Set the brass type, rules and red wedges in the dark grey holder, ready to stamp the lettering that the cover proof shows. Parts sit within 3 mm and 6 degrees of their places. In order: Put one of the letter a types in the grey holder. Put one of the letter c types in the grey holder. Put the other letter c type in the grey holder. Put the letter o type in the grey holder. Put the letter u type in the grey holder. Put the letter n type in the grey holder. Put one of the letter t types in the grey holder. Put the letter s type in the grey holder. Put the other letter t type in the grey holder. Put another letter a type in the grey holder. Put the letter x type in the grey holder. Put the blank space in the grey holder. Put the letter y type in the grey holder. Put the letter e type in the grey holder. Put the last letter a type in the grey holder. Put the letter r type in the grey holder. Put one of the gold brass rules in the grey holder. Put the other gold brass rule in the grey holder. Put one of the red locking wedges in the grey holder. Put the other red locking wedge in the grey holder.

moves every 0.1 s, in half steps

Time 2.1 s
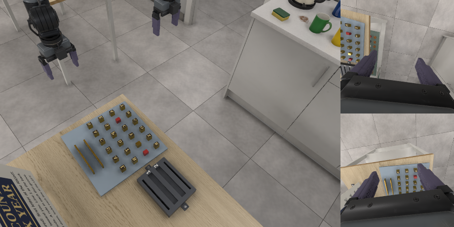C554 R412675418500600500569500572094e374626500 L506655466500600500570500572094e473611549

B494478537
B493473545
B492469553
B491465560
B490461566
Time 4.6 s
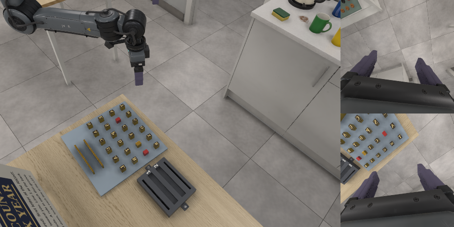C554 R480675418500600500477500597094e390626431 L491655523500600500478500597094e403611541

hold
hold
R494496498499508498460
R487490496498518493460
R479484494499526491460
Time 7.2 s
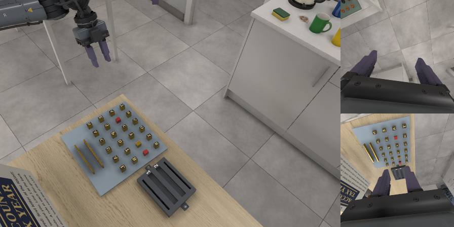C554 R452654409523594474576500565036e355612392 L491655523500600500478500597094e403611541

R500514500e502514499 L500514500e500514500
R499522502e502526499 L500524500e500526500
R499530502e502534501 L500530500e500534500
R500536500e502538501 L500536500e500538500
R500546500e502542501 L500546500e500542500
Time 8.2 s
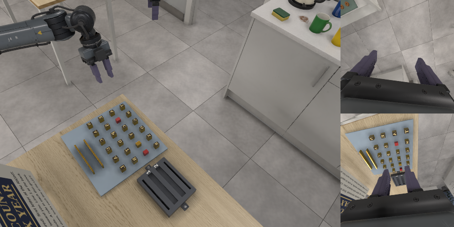C554 R452673409523594474576500565036e355631391 L491675523500600500478500597094e402630541

R500540500e500542500 L500540500e500542500
R500544500e500542500 L500544500e500542500
R500544500e500542500 L500544500e500542500
R500540500e500542500 L500540500e500542500
R500540500e500542500 L500540500e500542500
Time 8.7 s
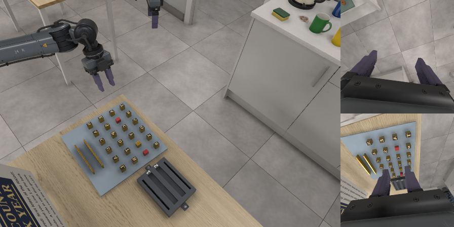C554 R452686409523594474576500565036e355642391 L491687523500600500478500597094e402642541

R500540500e500542500 L500540500e500542500
R500540500e500542500 L500542500e500542500
R500542500e500542500 L500542500e500542500
R500542500e500542500 L500542500e500542500
R498542499e500542500 L500542500e500542500
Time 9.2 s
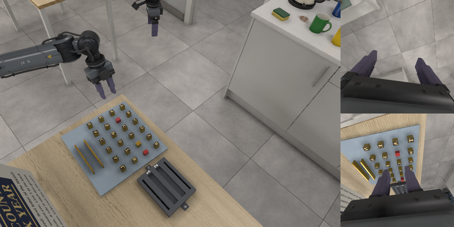C554 R452696409523594474576500565036e355654391 L491698523500600500478500597094e402653541

R500544500e500542500 L500542500e500542500
R500542500e502542501 L500540500e500542500
R500540500e502542501 L500540500e500542500
R500540500e500542500 L500542500e500542500
R500540500e502542501 L500542500e500542500
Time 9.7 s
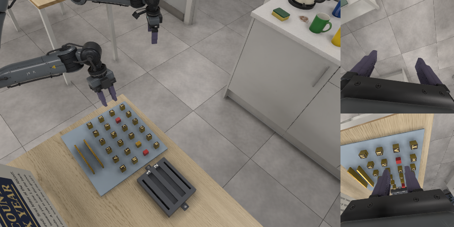C554 R452708409523594474576500565036e355666391 L491709523500600500478500597094e402665541

R500542500e502542501 L500542500e500542500
R500538500e502542501 L500538500e500542500
R500532500e502542501 L500530500e502540501
R500522500e502534501 L500522500e502532501
R500512500e502518501 L500514500e500516500
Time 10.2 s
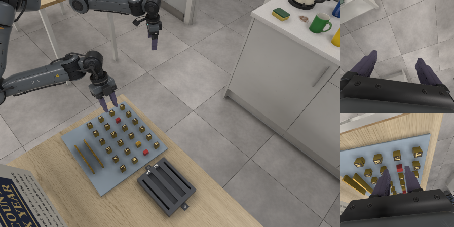C554 R452718409523594474576500565036e355677391 L491720523500600500478500597094e403676541

Re502504501
hold
hold
R503516503500502500500
R507530504
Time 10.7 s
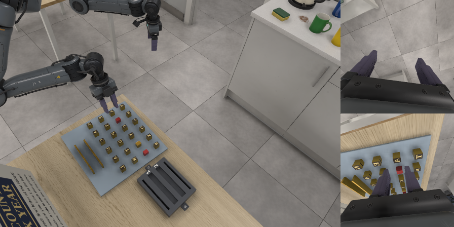C554 R452721409522594474576500565036e356677391 L491720523500600500478500597094e403676541

R505540504
R501546502
R500538500
R500524500500502500500
hold
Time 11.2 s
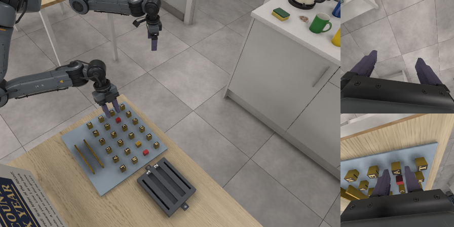C554 R452730410522594474577500564036e357678391 L491720523500600500478500597094e403676541

hold
R500500500
R500502500500500500475
hold
hold
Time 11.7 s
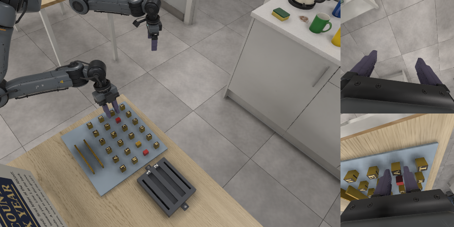C554 R453730410522594474577500564024e357678391 L491720523500600500478500597094e403676541

hold
hold
hold
R501492498
R502478499
R510466488
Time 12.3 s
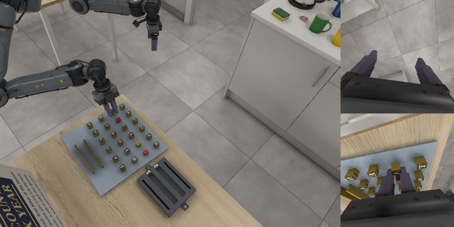C554 R453728410522594474577500564019e357678391 L491720523500600500478500597094e403676541

R520460468500498500500
R534464450502498499500
R544476432501498498500
R552486420501498498500
R553494414
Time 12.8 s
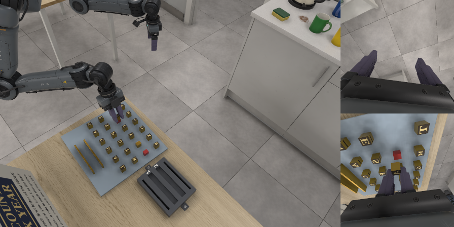C554 R463720395523594476575498566019e361687410 L491720523500600500478500597094e402676541

R553500414501500498500
R555500414499498496500
R555498414
R555498414501498498500
R556498413
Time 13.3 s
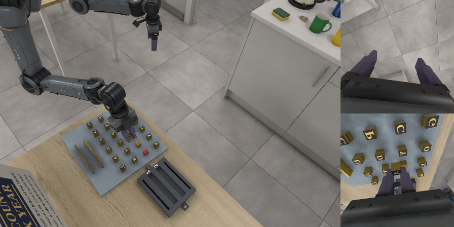C554 R477721372525594478574496567019e384691420 L491720523500600500478500597094e402677541

R556498413501498498500
R554496412
R553496414499500498500
R553496414499500496500
R552496418501498496500
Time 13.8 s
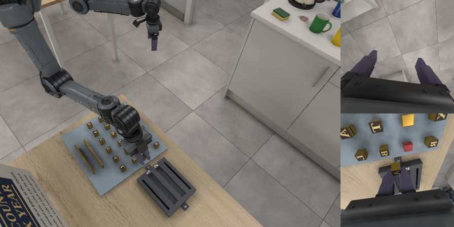C554 R492721349527594480573493568019e406687413 L491720523500600500478500597094e402677541

R547500429
R536504444501498498500
R522508463
R510512482
R502510494
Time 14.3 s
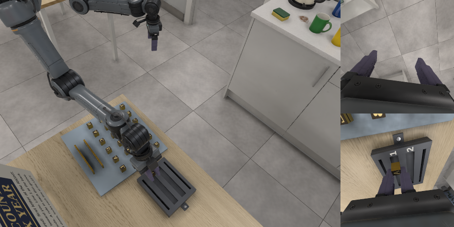C554 R500723336529594481572492569019e417681406 L491720523500600500478500597094e402676541

hold
hold
hold
R499502502
R496504505
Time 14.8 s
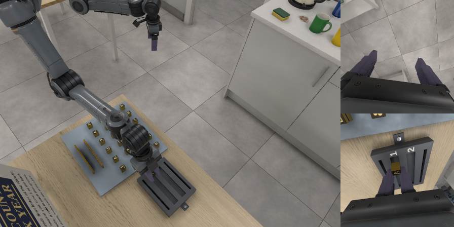C554 R500723336529594481572492569019e417681406 L491720523500600500478500597094e403676541

R496506507499500498500
R497508503
R498510501
R498508499499500502500
R497506497
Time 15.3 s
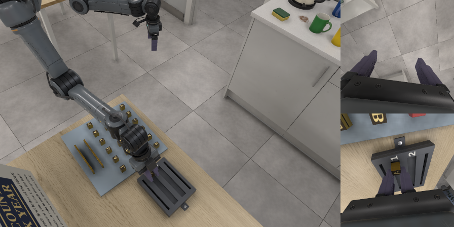C554 R499726337529593480572492569019e415682407 L491720523500600500478500597094e403676541

R498506499496500505500
R499508504494500506500
R499512504494500506500
R499510504494500506500
R499506502
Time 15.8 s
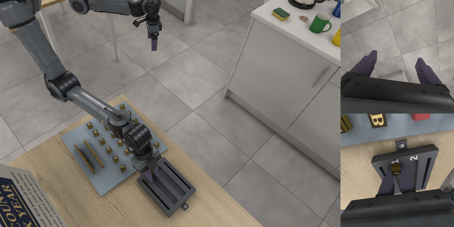C554 R499728338525594475572499569019e413682405 L491720523500600500478500597094e403676541

hold
hold
R498500501499500502510
hold
hold
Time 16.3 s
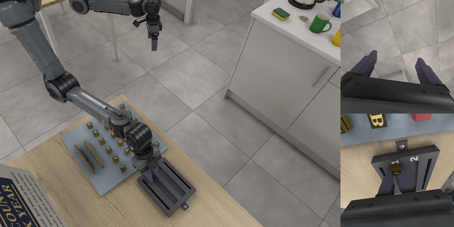C554 R499728338524594475573500569019e413682404 L491720523500600500478500597094e403676541

hold
hold
R499500502
hold
R502490501
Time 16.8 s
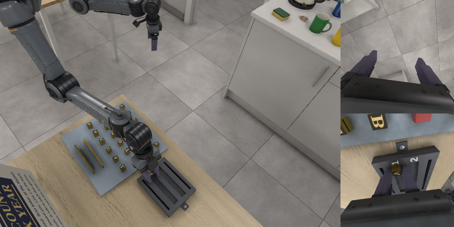C554 R499728338523594475573500569029e413682404 L491720523500600500478500597094e403676541

R500476500
R489466507
R474468517500502500500
R453480532
R434492547500502500507
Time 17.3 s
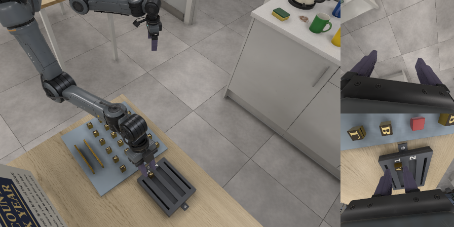C554 R493721342523594475573500568029e407685407 L491720523500600500478500597094e403676541

R423500554500504500500
R421502553
R422502551500502500500
R421502553
R420502555502504501500
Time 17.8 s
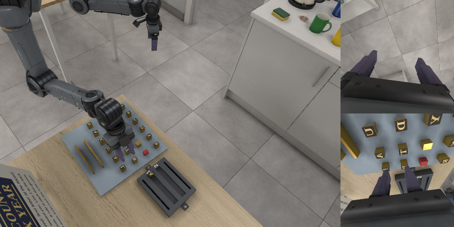C554 R472721356523594474575500567036e385691418 L491720523500600500478500597094e403676541

R423502554
R426502551
R429502549499502502500
R437504543500504500500
R450510533
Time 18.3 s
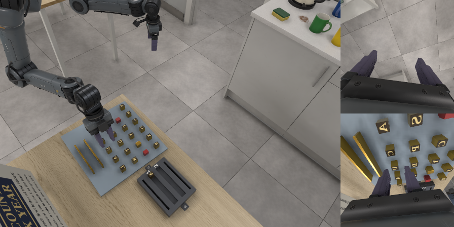C554 R452721370522594473577500564036e363690429 L491720523500600500478500597094e403676541

R473514521502502501500
R489514509
R498510499
hold
hold
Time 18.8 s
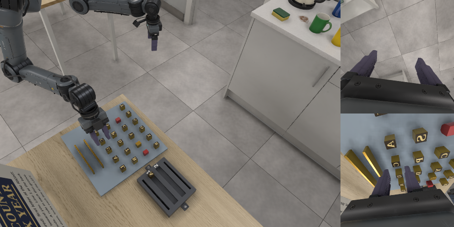C554 R448724373522594474577500564036e359688433 L491720523500600500478500597094e403676541

hold
R502514501
R501528502
R499528502500498500500
R498520499
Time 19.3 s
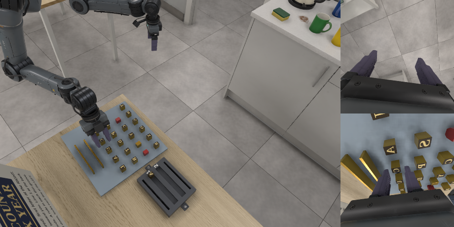C554 R448729373522594474577500564036e359688434 L491720523500600500478500597094e403676541

R500510500
hold
hold
R500500500500500500475
hold
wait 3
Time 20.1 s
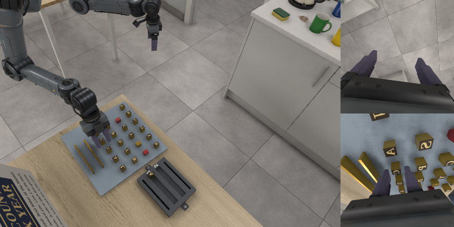C554 R448730373522594474577500564029e359688435 L491720523500600500478500597094e403676541

hold
hold
hold
R500498500
R501486498
R505472497
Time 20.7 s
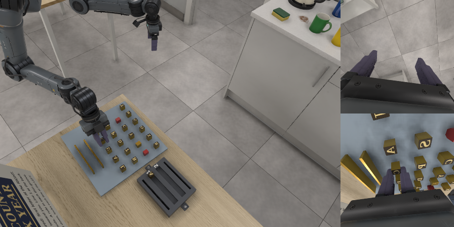C554 R448728373522594474577500564019e359688434 L491720523500600500478500597094e403676541

R516460488
R532454478501498498500
R551460463
R567472451502498499500
R576484444502498499500
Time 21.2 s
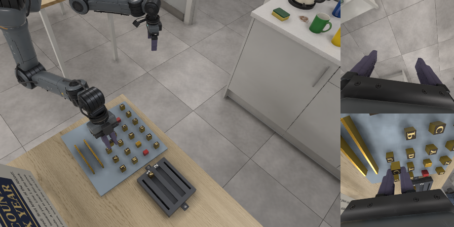C554 R461718364524594476576498566019e373691427 L491720523500600500478500597094e403677541

R578494444501498496500
R575498446501498496500
R575500446
R578498444501498498500
R578498444501498498500
